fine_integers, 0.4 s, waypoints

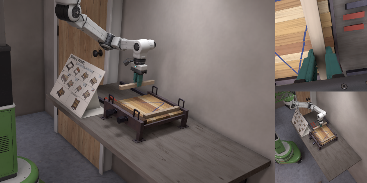R 640 -274 198, 0 0 -100, 0 100 0, 21. Base. Camera -550 -1696 842, 60 72 -35, 78 -62 8
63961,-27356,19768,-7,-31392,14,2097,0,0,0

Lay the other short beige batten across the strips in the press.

63930,-27149,14722,-30,-31393,14,0,-6,18,3
